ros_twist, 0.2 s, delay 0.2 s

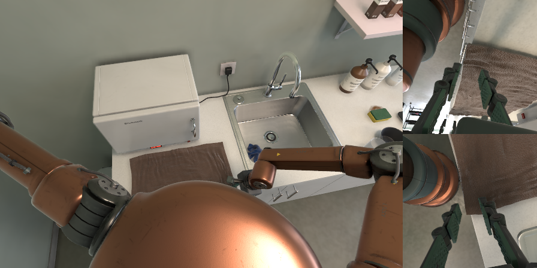R 343 7 976, -4 23 -97, 80 59 10, 36. L 77 367 977, 37 -35 -86, 80 59 10, 36. Camera 41 29 1950, 45 21 -87, 43 -90 0

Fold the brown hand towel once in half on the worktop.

right_twist: {linear: {x: -0.006, y: 0.015, z: -0.072}, angular: {x: 0.00, y: 0.00, z: 0.00}}
right_gripper: {position: 0.036}
left_twist: {linear: {x: -0.003, y: 0.005, z: -0.068}, angular: {x: 0.00, y: 0.00, z: 0.00}}
left_gripper: {position: 0.036}
